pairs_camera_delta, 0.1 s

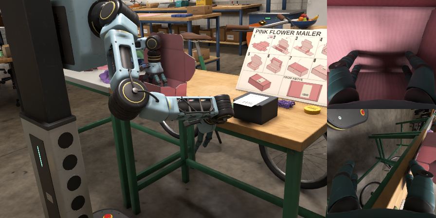R 117 74 1183, -29 35 89, -32 -91 26, 112, tips 18 -66 131, 19 66 131, -19 66 131, -19 -66 132. L -42 -94 1529, 1 95 30, -63 -23 74, 100, tips 18 58 131, 19 -58 131, -19 -58 131, -19 58 131. Base. Camera 1282, -7 -93 -35

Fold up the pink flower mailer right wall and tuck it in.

R: position x=+0 y=+0 z=+0 thumb thumb_x=+0 thumb_y=+0 thumb_z=+0 index index_x=+0 index_y=+0 index_z=+0 middle middle_x=+0 middle_y=+0 middle_z=+0 ring ring_x=+0 ring_y=+0 ring_z=+0 | L: position x=+6 y=+9 z=+7 rotation rx=-1.6 ry=-0.5 rz=+1.5 grip=+1 thumb thumb_x=+0 thumb_y=+0 thumb_z=+0 index index_x=+0 index_y=+0 index_z=+0 middle middle_x=+0 middle_y=+0 middle_z=+0 ring ring_x=+0 ring_y=+1 ring_z=+0 | base forward=+0 left=+0 turn_left=+0.0
